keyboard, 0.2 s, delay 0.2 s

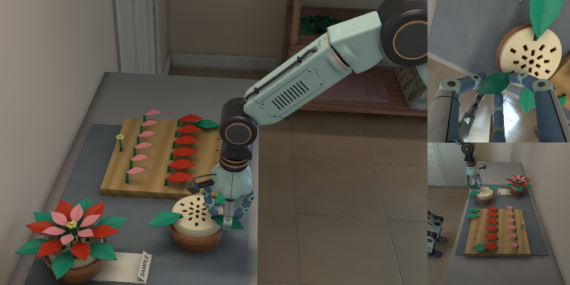R 46 867 926, -6 100 2, 4 -2 100, 45, tips 0 -33 147, 25 14 147, -25 14 148. Base. Camera 976, 1 59 81, 100 -2 0

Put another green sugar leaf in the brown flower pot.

> d3 r10 w31 i1 q4 j1 z6 thumb 0 3 0 index 1 0 0 middle -1 1 0
